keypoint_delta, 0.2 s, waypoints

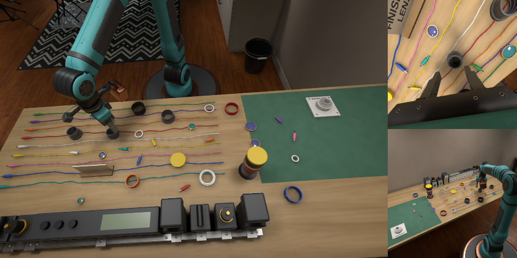R -362 597 392, 1 100 0, -78 1 62, 56. Base. Camera 1432, -4 85 52, 100 5 0

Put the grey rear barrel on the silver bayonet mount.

R484515497498501501495500498 B500500500
